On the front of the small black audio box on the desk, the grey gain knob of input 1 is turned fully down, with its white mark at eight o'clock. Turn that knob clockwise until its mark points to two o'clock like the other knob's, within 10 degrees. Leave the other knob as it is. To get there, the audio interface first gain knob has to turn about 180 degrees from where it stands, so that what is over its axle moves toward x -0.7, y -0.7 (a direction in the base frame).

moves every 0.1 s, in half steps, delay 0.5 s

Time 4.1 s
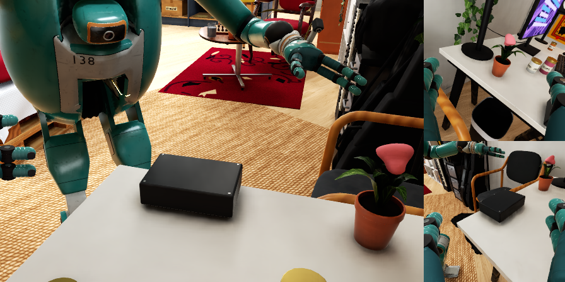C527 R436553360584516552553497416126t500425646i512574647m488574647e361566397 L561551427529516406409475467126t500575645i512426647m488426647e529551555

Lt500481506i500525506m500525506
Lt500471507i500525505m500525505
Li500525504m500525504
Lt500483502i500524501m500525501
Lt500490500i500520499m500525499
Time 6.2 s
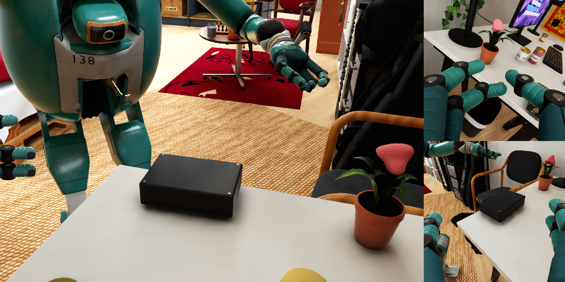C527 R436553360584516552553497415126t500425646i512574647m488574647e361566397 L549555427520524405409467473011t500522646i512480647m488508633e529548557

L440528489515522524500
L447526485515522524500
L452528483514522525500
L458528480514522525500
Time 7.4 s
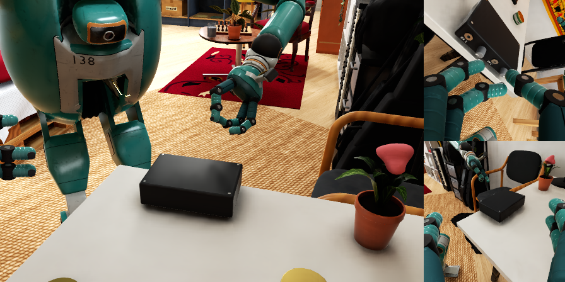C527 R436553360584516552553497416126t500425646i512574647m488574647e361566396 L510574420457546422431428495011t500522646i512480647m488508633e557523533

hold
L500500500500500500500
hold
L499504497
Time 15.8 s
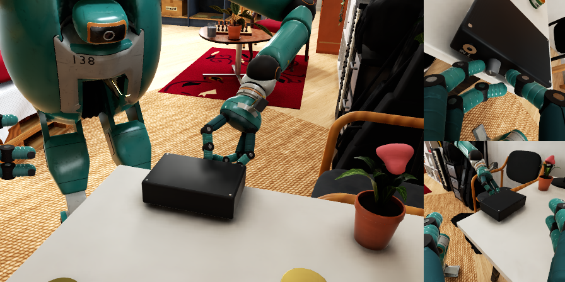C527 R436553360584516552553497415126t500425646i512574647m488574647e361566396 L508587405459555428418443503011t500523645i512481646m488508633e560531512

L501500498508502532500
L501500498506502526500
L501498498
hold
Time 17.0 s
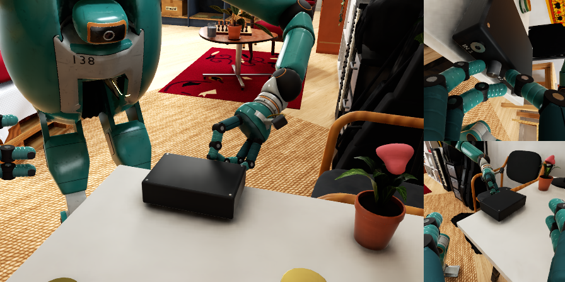C527 R436553360584516552553497416126t500425646i512574647m488574647e361566396 L508587404441545433441419498009t500521645i512482646m488508633e558536512

Lt500492498
Lt500490497
Lt500488496
Lt500487495
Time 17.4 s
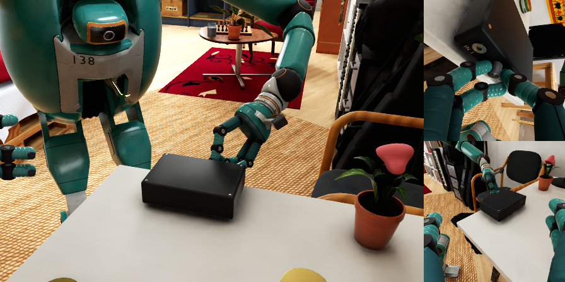C527 R436553360584516552553497416126t500425646i512574647m488574647e361566396 L508587404441545433441419498000t500515646i512490646m488507633e558535512

Lt500486494
L500502500499500497500
L499502502498500487500
L499502502494500477500
L499502502493500476500
L499502502495500479500t500499499e514462482
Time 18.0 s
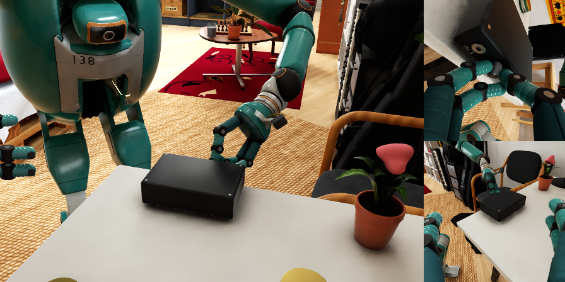C527 R436553360584516552553497416126t500425646i512574647m488574647e361566396 L508587404441545433441419498000t500513646i512489646m488507634e558535512

L499504502497500480500
L496502503496502482500t500498498e507478488
L495500502494502481500t500494497
L495500502495500479500t500492496
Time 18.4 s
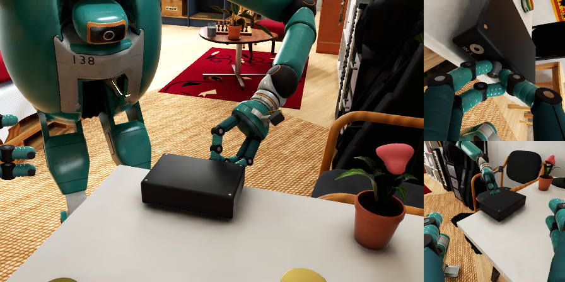C527 R436553360584516552553497416126t500425646i512574647m488574647e361566396 L508587404445549432434425500000t500513646i512489646m488506634e560531511

L497500501494500477500t500489496
L497502501493500471500
L497502501490500468500
L500502500491500466500t500497500
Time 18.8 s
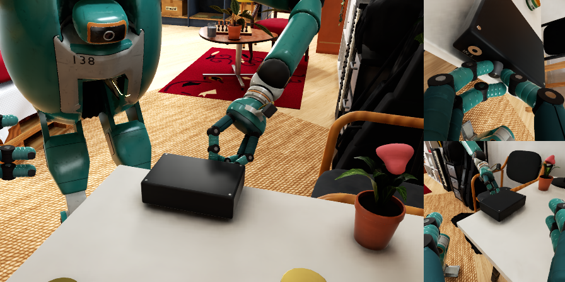C527 R436553360584516552553497416126t500425646i512574647m488574647e361566396 L508587404453554430423436503000t500515646i512491645m488507633e562524508

L500502500492498464500t500496500
L498502499490498463500t500493499
L498502499489500465500t500490497e480536503
L498502499491500466500t500487496
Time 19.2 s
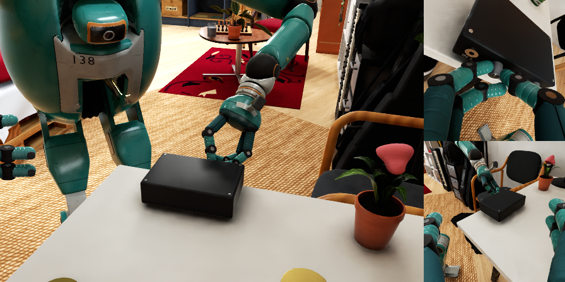C527 R436553360584516552553497415126t500425646i512574647m488574647e361566397 L508587405463558427413452506000t500514646i512490645m488507633e559532512

L501504498492498464500t500486494
L501504498490498463500
L500504500490500463500
R500500500 L499504502492500464500
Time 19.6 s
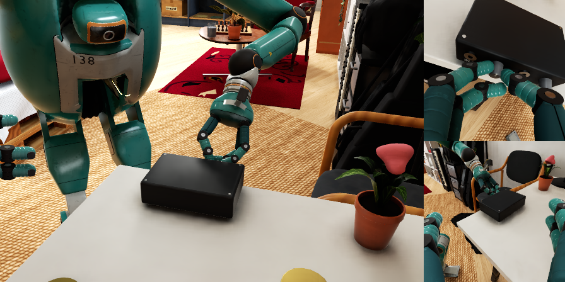C527 R436553360584516552553497415126t500425646i512574647m488574647e361566397 L507587405480560423403477508000t500515647i512491645m488507633e555542515

L500504500492500464500e481528497
L497504501491500466500
L499502502491500466500
L500502500491500466500
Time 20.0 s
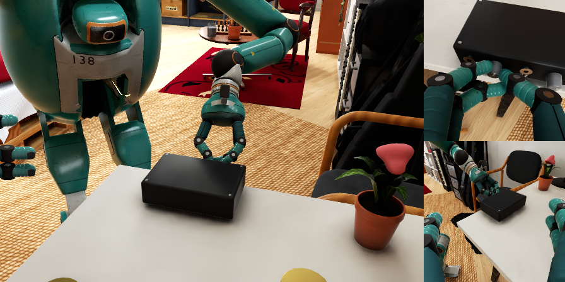C527 R436553360584516552553497416126t500425646i512574647m488574647e361566396 L507587405496557418400504508000t500513646i512490646m488507634e550549515

L500502500491500466500e477522497
L497502501491500466500
L497502501493500471500
L497502501495500484500
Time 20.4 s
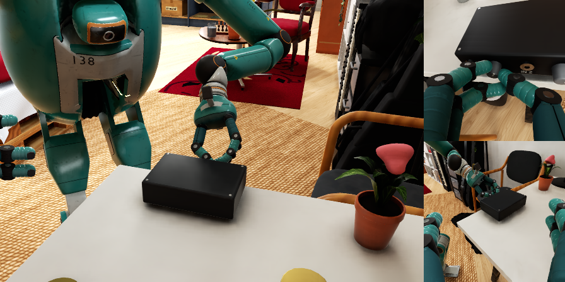C527 R436553360584516552553497416126t500425646i512574647m488574647e361566396 L507587405510551415405531507000t500513646i512489646m488507634e545556515

hold
L500500500
hold
Lt500511500i500492500
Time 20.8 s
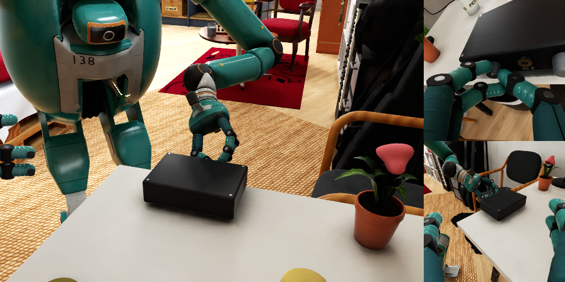C527 R436553360584516552553497415126t500425646i512574647m488574647e361566396 L507588405523540411417556504000t500512646i512489646m488506634e540561516

Lt500508498i500494499
Lt500507497
Lt500508500i500492500
Lt500505501i500496501
Lt500502502
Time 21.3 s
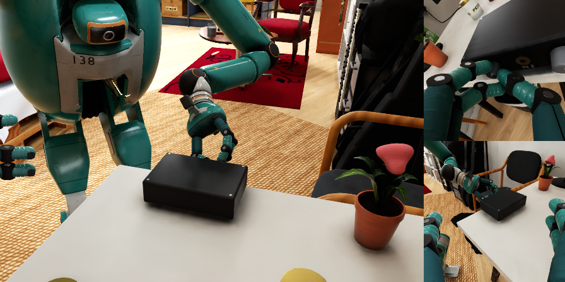C527 R436553360584516552553497415126t500425646i512574647m488574647e361566396 L507588405525537411421561503000t500512646i512489646m488506634e539563516

Li500500501
hold
hold
hold
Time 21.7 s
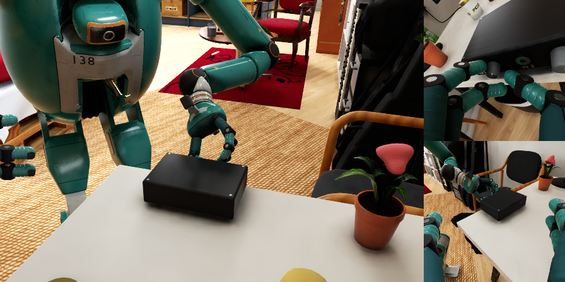C527 R436553360584516552553497415126t500425646i512574647m488574647e361566396 L507588405525537411421561503011t500522644i512481645m488508633e539563516

L502500501503500511500
L504498502507502524500e523478499
L506498501509502534500
L505498498511502540500
L504498497510502537500
L504498497509502530500
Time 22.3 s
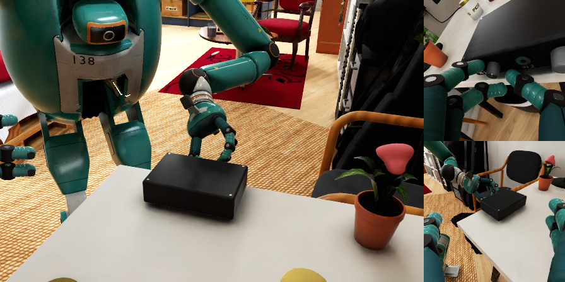C527 R436553360584516552553497415126t500425646i512574647m488574647e361566396 L507588405525538411420560503012t500522646i512480646m488508633e539563516

L502498496507502517500
hold
L500500500500500500500
hold
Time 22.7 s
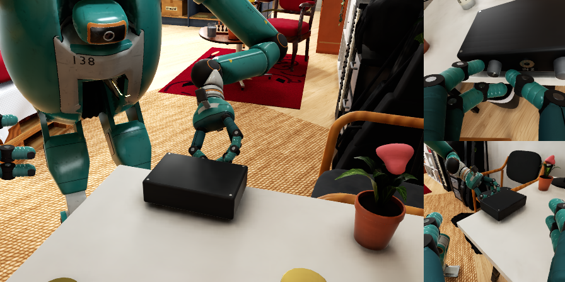C527 R436553360584516552553497415126t500425646i512574647m488574647e361566396 L508587405512549413407537508012t500522646i512480646m488508633e544557516

Lt500491500i500508501
Lt500490500i500510499
Li500511498
Li500512496
Lt500495499i500512496
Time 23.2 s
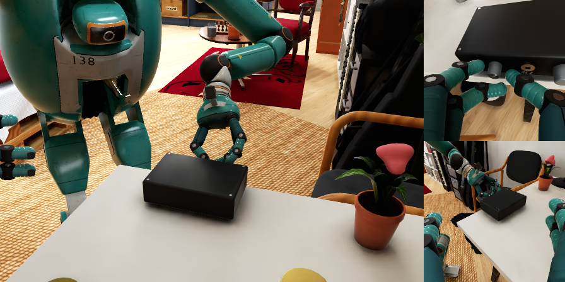C527 R436553360584516552553497415126t500425646i512574647m488574647e361566396 L508587404506553415404527510012t500522646i512480646m488508633e547553515

Lt500493498i500513494
Lt500491497i500514493
Lt500489496
Lt500487495
